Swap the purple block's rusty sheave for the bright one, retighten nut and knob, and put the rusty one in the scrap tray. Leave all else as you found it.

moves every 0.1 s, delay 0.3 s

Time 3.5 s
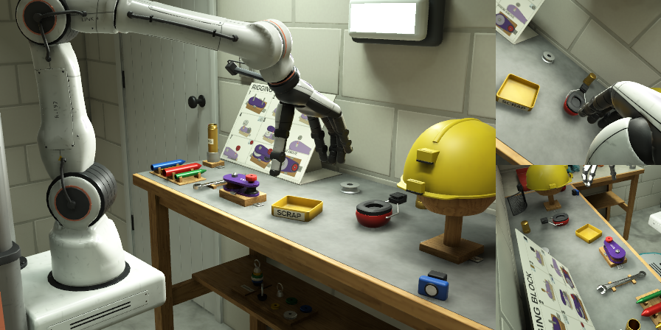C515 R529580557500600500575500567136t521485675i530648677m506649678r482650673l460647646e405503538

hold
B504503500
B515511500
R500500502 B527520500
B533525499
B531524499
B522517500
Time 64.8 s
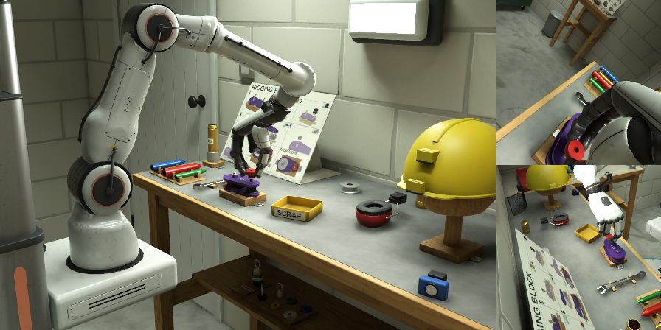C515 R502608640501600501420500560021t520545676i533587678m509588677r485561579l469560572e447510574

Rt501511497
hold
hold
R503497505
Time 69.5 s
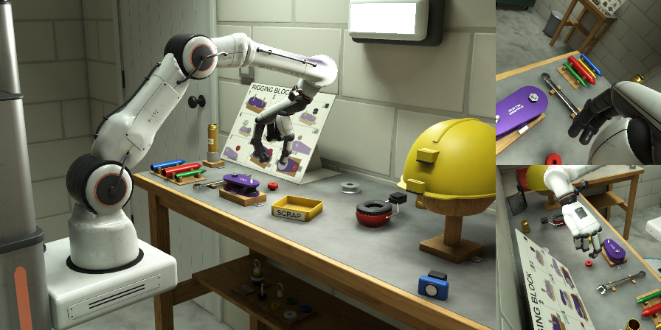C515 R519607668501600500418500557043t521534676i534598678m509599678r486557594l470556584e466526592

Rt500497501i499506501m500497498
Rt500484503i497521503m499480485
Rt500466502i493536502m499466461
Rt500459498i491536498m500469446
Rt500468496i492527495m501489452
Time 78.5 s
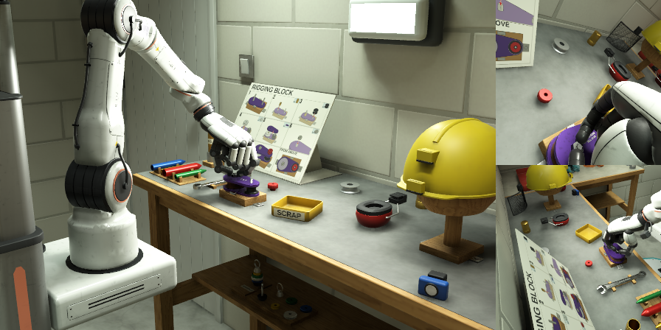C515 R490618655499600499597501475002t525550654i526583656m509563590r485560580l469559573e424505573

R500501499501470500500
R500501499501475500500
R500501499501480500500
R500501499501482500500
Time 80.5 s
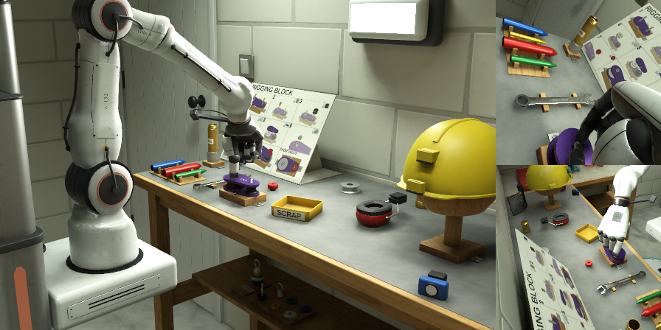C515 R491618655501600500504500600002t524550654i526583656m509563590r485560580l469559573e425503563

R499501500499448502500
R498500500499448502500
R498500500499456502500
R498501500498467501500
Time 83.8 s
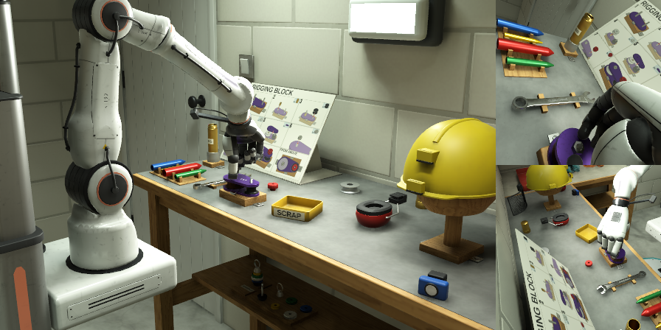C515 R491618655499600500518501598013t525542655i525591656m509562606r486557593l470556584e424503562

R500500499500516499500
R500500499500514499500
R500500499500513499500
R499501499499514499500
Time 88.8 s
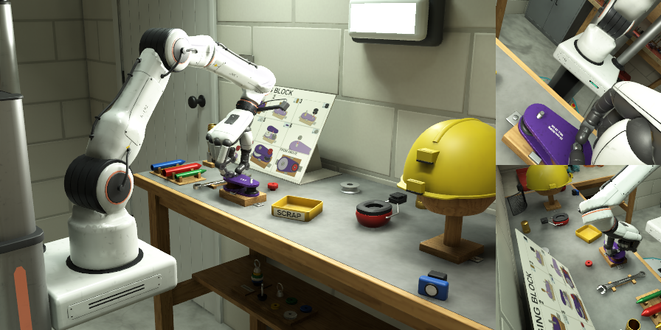C515 R489618656500600500435500424001t525550654i526582657m509561593r486558583l470558574e450523603

R500499497499448499500
R500499498499448499500
R501499498499448499500
R501499498499447499500
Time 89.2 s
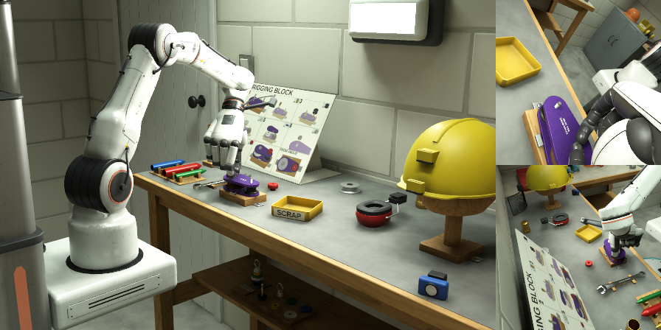C515 R489618655500600501486501401002t524549654i526582657m509563590r486560580l469559572e442520602

R501499498500448500500
R501500498500448500500
R501500498500448499500
R501500499501449499500
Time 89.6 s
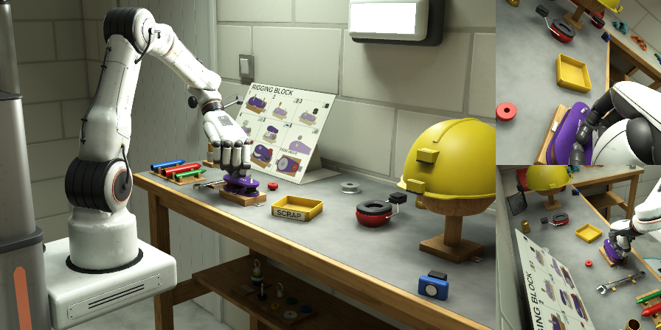C515 R489618655500600500560500420002t524549654i526582657m509563589r486560580l469559572e431511591

R501500499501450500500
R500500499501455500500
R500500499501464499500
R499500499501470500500
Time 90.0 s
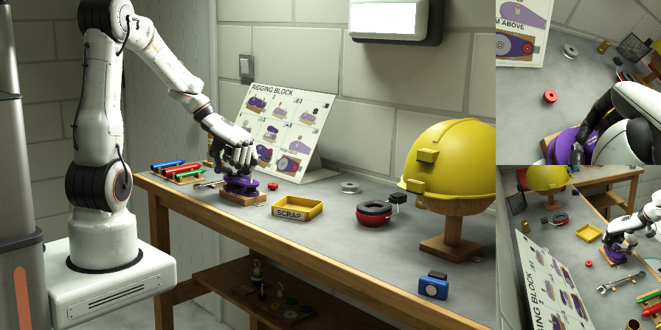C515 R490618655500600499599500487002t524549654i526582656m509563589r486560580l469559572e423504570

R499500499501474500500
R499501499501478500500
R499501498501482500500
R499501498501484500500
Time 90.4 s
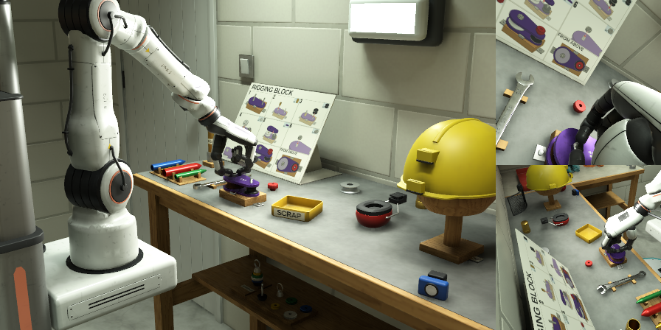C515 R490617655500600498590501544002t524550654i526582657m509563589r486560580l469559572e418503558

R499501499501485501500
R499501499501486501500
R499501499500487501500
R499501499500487500500
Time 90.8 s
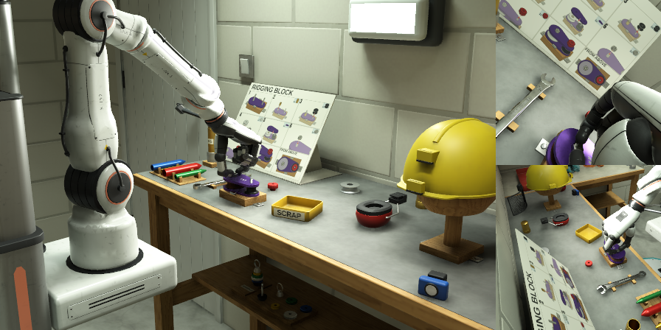C515 R491617655501600499572500569002t524550654i526582657m509563589r486560580l469559572e417503555

R499501499501486501500
R499501499501485501500
R499501499500484501500
R499501499500484501500
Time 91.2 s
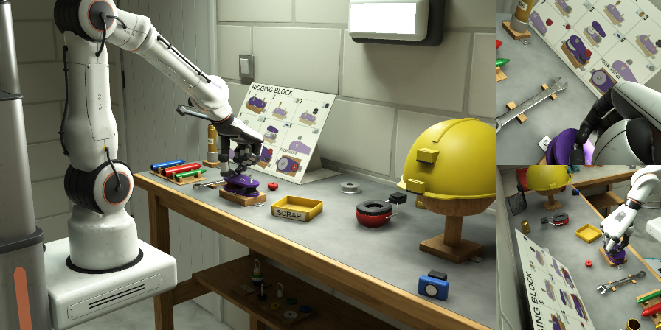C515 R491617655501600499557500582002t524550654i526582657m509563589r486560580l469559572e417503556

R498501499501481501500
R499500499501477501500
R499500500501475502500
R499500500500471502500
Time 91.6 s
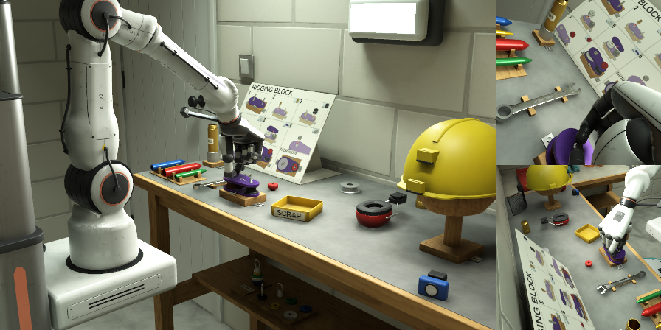C515 R491617655502600499536500593002t525550654i526582657m509563589r486560580l469559572e420503558

R498500500500464501500
R498500500500460501500
R498500500500455502500t501506497m500501499r499501499
R499500500500450503500i502492496
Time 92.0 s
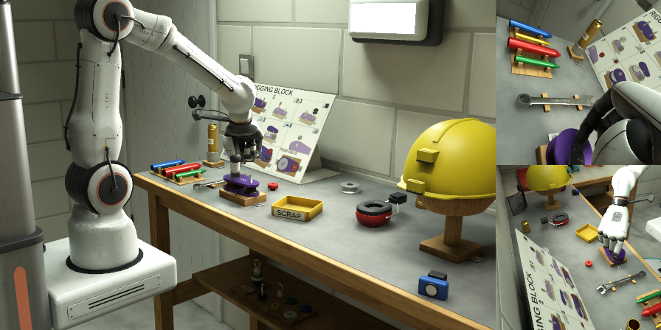C515 R491618655502600499498501600002t524550654i526582657m509563589r486560580l469559572e426503564

R499500499499448502500
R499500499499450502500
R499500499498460502500
R499500499498471502500
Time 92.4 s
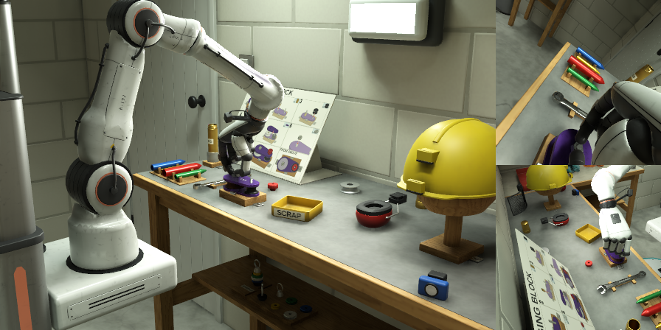C515 R491618656502600501436501577003t524549654i526582657m509564589r485561579l469559572e441508575

R499500499498484501500
hold
hold
Rt501506498i500493497
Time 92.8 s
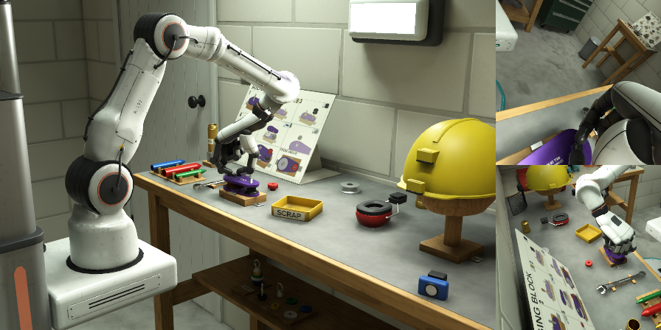C515 R490618656501600502405501530003t524549654i526582657m509564589r485561579l469559572e451515587

Rt500502499i500498499
Rt500499500i500501500
hold
Rt500498500i500502500
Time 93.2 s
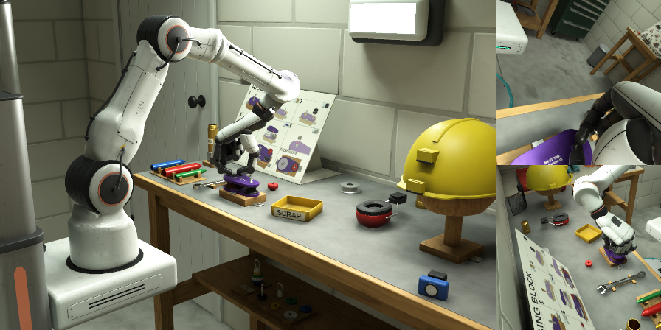C515 R490618656501600500402501522003t524549654i526582657m509564589r485561579l469559572e452516588

Rt500497500i500502500
Rt501493501i500507500m500499503r500499502l500499502
Ri499507500m500499508l500500504
Rt500497500m500499508r500498508l501497507
Ri499501500m500500509r500498506l501499504
Rm500499508r500499503l501498506
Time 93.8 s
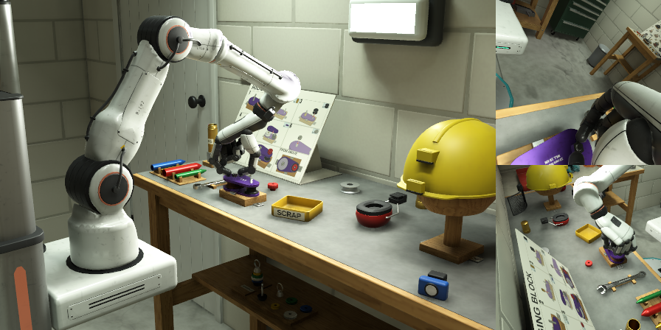C515 R490618656501600500402501522007t524546654i526585657m509564589r485561579l469559572e452516588

Rm500499507r500500503l501498504
R500499499500502500500m499500503r500500503l501498504
R500499499500511500500m499500502r500500503l501500502
R500499498500522500500m500500501r500500503l501500502
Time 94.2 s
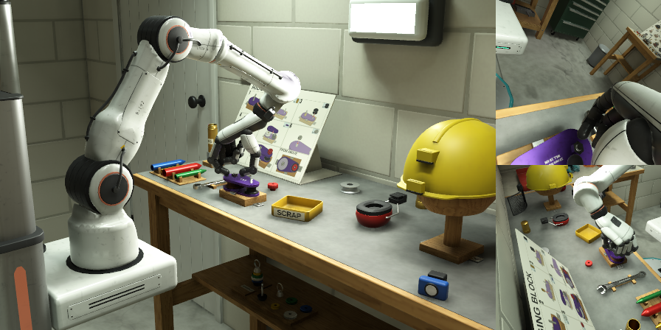C515 R490618656501600500402501522014t524542654i525591657m509563601r486558587l469557580e452516588

R500499498501536500500r500500503
R500499498501546499500
R501499497501552499500r500499502
R500499497502552499500
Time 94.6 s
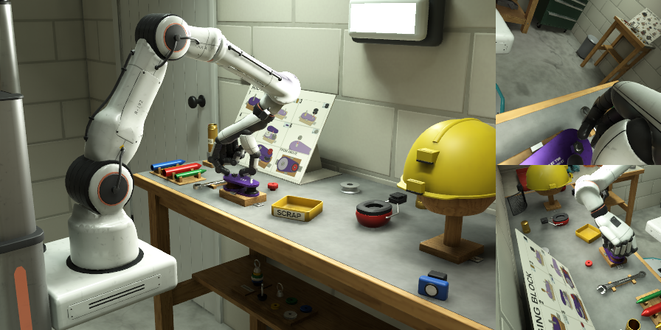C515 R490618656500600499406501533014t524542654i525591657m509562605r486558590l470555584e451514585

R500499497502548498500
R500499497501543498500i499501500
R500499498501539498500
R499499498501531498500
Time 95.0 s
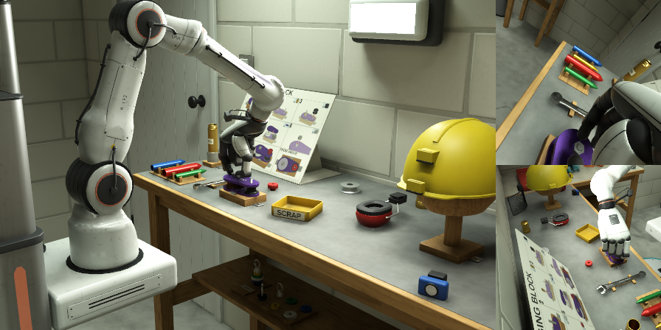C515 R491618656499600498457501590013t524542654i525590656m509562605r486557594l470555585e438506572

R499499499501526498500
R500499498500523498500
R499499498500520498500
R499499499500518498500
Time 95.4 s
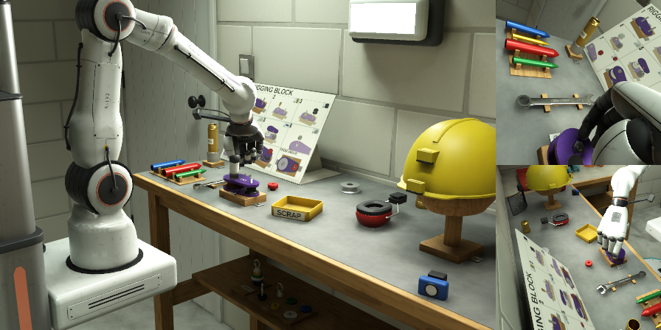C515 R491618655499600499507501600013t524542654i525591656m509562605r486557594l470555585e425503562

R500499499500517499500
R500499499500515499500
R500499500500513499500
R499500500499513499500
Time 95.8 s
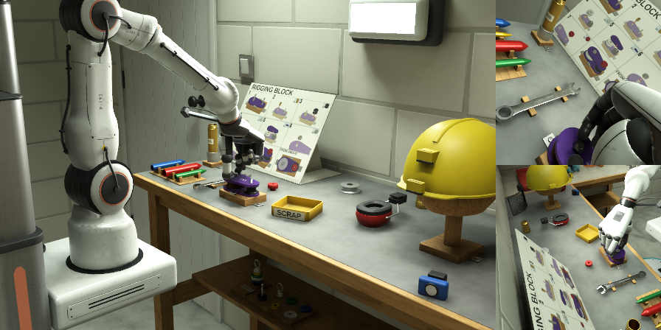C515 R491618655500600500540500592014t524542654i524591656m509562605r486557594l470555585e419503557

R499500499499513499500
R500499499500514499500
R500499498500515500500
R500499499499516500500
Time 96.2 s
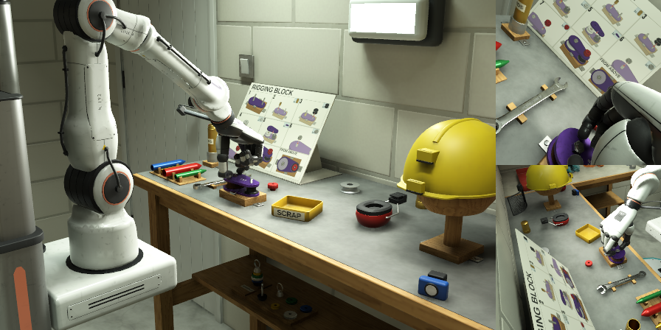C515 R490618655500600500562500579014t524542654i524591656m509562605r486557594l470555585e417503556

R500499499499517499500
R500500499499521499500
R500500499500525499500
R500499500500527499500
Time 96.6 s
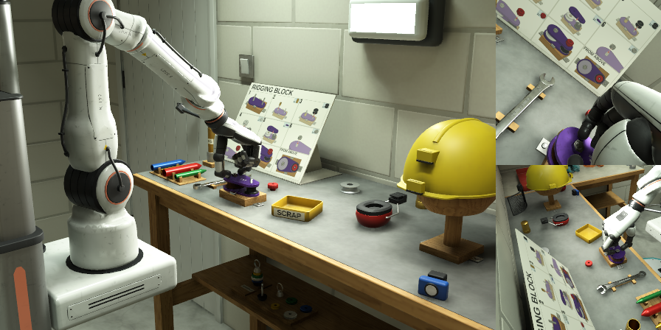C515 R490618655500600500576500565014t524542654i524591656m509562605r486557594l470555585e417503555

R500499500499533500500
R499500499499542500500
R499500499499547500500
R498500500498551500500
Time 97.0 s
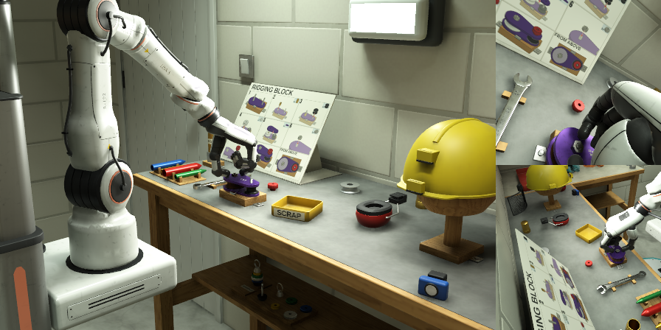C515 R490617655500600501595499532014t524542654i524591656m509562605r486557594l470555585e419503558

R498501500498551501500
R498502500498551501500
R498501500499552501500
R498501501499552502500
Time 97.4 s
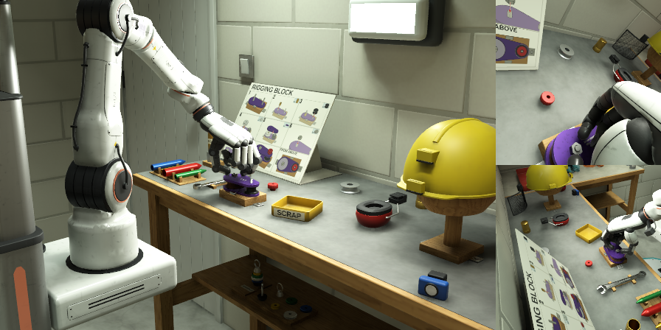C515 R490617655501600501593499464014t524542654i524591656m509562605r486557594l470555585e424505575

R498501500499553502500
R498502500500552502500
R499501501500551502500
R500500501501551502500
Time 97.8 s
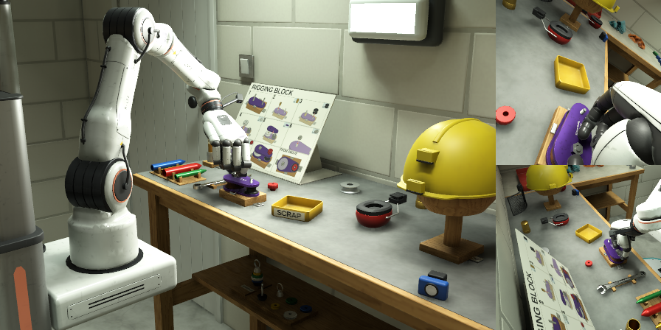C515 R490617655502600501550500414014t524542654i524591656m509562605r486557594l470555585e433513594

R500500500501547502500
R499500499501537502500
R499499500501524502500
R499499500501511501500
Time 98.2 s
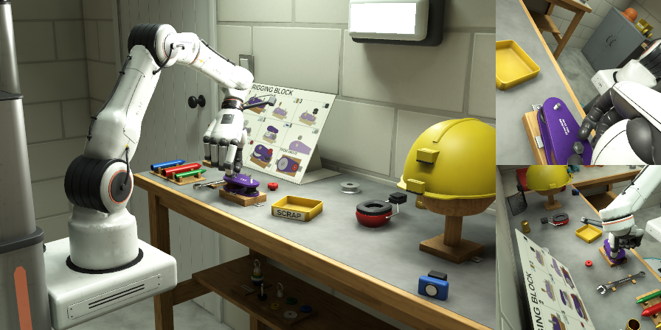C515 R489618656502600499466500406014t524542654i524591656m509562605r486557594l470555585e445522604

hold
hold
Rt500505500i500495500
hold
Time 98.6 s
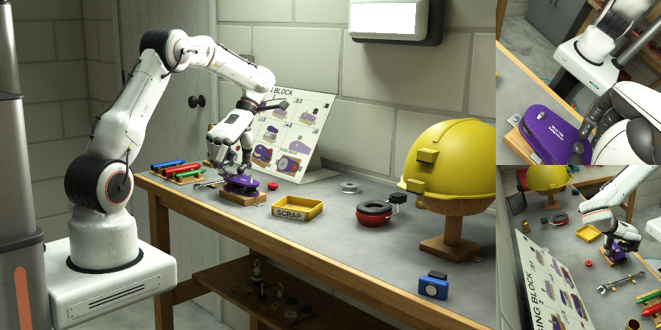C515 R489618656501600499432500426014t524542654i524591656m509562605r486557594l470555585e450524603

Ri500495500
Rt500502500i501495500
Ri501495500
Rt500502500
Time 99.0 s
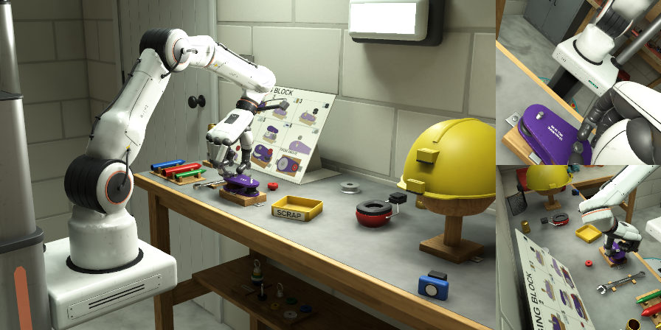C515 R489618656501600499432500426008t524546654i525588657m509562605r486557594l470555585e450524603

Rt500503501i500500499
Rt500504500
Rt500501499i500496499r500500499l500500499
Rt501503497i501492497m500500496r500501496l501501497
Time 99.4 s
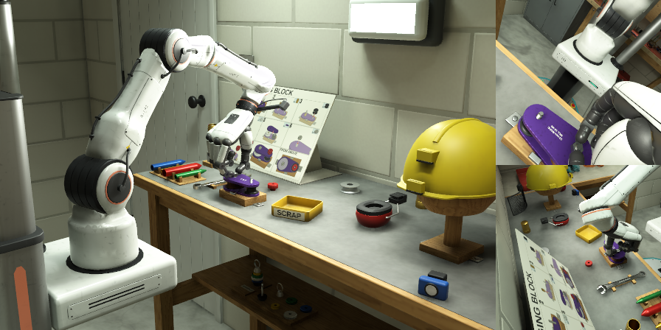C515 R489618656500600500432500426003t524548655i526584657m509562605r486557594l470555585e450524603

Rt501507496i502490496r500500496l501501496
Rm500500495r500500496l501501496
Rt501508497m500500495r500500496l501501496
Ri501491496r500501496
Rm500500496r500501496l500501497
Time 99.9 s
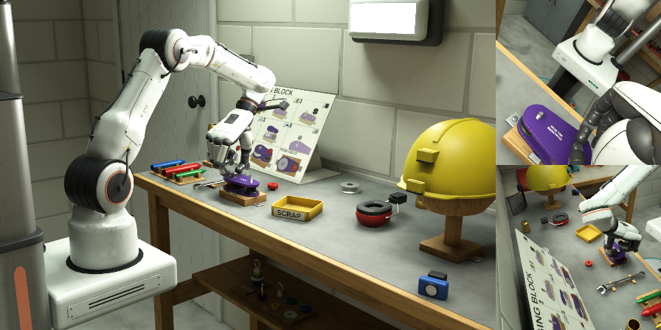C515 R489618656500600500432500426001t525549654i526582656m509562602r486557590l470556581e450524603

Rm500500496r500501496l500501497
hold
R500499498500495500500m500500496r500501496l500501497
R500499498500485500500
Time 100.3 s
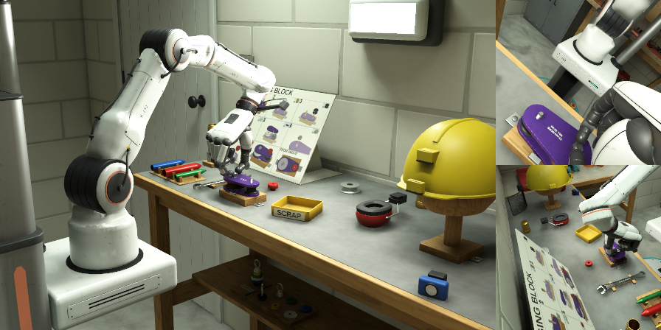C515 R489618656500600500432500426001t524550654i526582656m509562596r486558585l470557577e450524603

R500500498500472500500m500501497r499502498l500501498
R500500498500459500500
R500500498500451500500m500502498r499502499l500501499
R500499497500448500500
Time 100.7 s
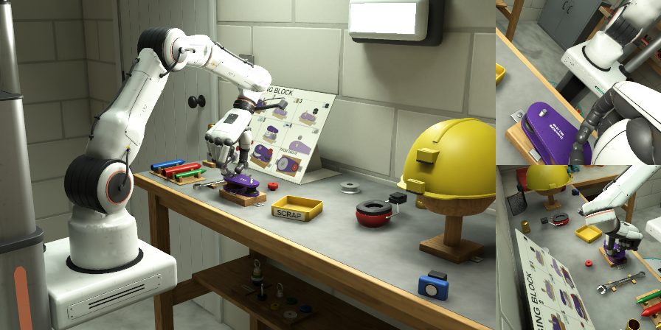C515 R489618656500600500445500417001t524550654i526582657m509562591r486559581l469559573e449523603

R500499498499448500500
R501500498499448499500
R501499498500448499500
R501499498500449499500
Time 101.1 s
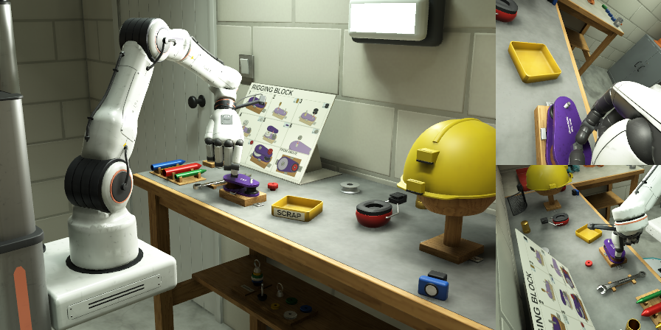C515 R489618655499600501514501401003t524549654i526582657m509564589r485561580l469560572e439518600

R501499498500450499500
R501500498500449500500
R501500499500449500500
R501500499501450500500
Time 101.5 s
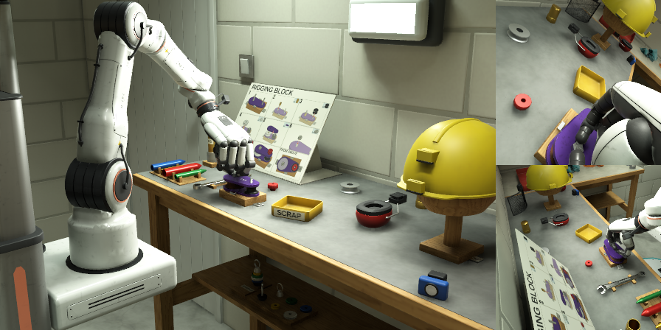C515 R490617655500600500580500440003t524549654i526582657m509565589r485561580l469560572e429509586

R501500499501455500500
R500500499501462499500
R500500499501469500500
R499501499501472501500
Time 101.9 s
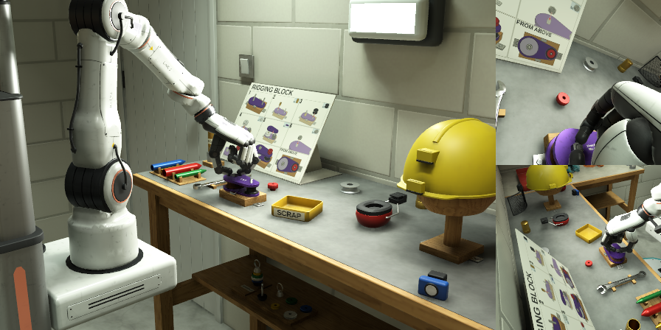C515 R490617655500600499599500512003t524549654i526582656m509565589r485561580l469560572e422503566

R499501499501477500500
R499501499501482500500
R499501499501485501500
R499501499501486501500
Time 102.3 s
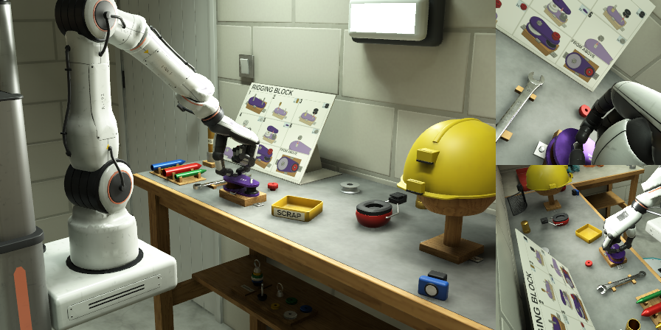C515 R490617655501600498582500557002t524550654i526582657m509565589r485561580l469560572e418503556

R499501499501487501500
R499501499501487501500
R499501499500487501500
R499501499500487501500
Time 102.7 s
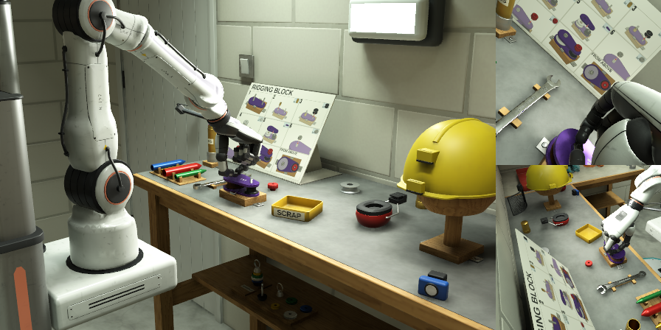C515 R491617655501600499568500573002t524550654i526582657m509565589r485561580l469560572e417503555

R499501499500486501500
R499501499501484501500
R499501499501483501500
R498501499500481502500
